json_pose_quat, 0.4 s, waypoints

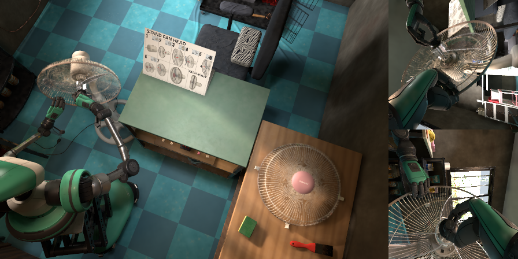R 651 -127 862, 84 27 -47, -1 87 49, 23, tips 16 26 124, 24 64 126, 7 63 125, -10 43 56, -22 42 50. L 695 59 728, 98 -2 -21, -10 81 -57, 0, tips 15 -41 124, 21 -53 125, 4 -57 123, -12 -56 120, -27 -56 108. Base. Camera -32 -724 2259, 28 -3 -96, -10 -99 0
{"right": {"position": [0.651, -0.127, 0.862], "rotation": [0.463, 0.115, 0.850, 0.224], "gripper": 0.023, "thumb": [0.016, 0.026, 0.124], "index": [0.024, 0.064, 0.126], "middle": [0.007, 0.063, 0.125], "ring": [-0.010, 0.043, 0.056], "little": [-0.022, 0.042, 0.050]}, "left": {"position": [0.695, 0.059, 0.728], "rotation": [0.597, -0.231, 0.742, -0.201], "gripper": 0.000, "thumb": [0.015, -0.041, 0.124], "index": [0.021, -0.053, 0.125], "middle": [0.004, -0.057, 0.123], "ring": [-0.012, -0.056, 0.120], "little": [-0.027, -0.056, 0.108]}, "base": [0.000, 0.000, 0.000]}

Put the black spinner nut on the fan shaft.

{"right": {"position": [0.654, -0.128, 0.861], "rotation": [0.464, 0.116, 0.850, 0.222], "gripper": 0.025, "thumb": [0.016, 0.024, 0.124], "index": [0.024, 0.065, 0.125], "middle": [0.007, 0.064, 0.125], "ring": [-0.010, 0.044, 0.055], "little": [-0.021, 0.041, 0.051]}, "left": {"position": [0.696, 0.059, 0.728], "rotation": [0.594, -0.231, 0.745, -0.198], "thumb": [0.020, -0.070, 0.109], "index": [0.020, -0.034, 0.115], "middle": [0.005, -0.056, 0.122], "ring": [-0.013, -0.055, 0.119]}, "base": [0.000, 0.000, 0.001]}
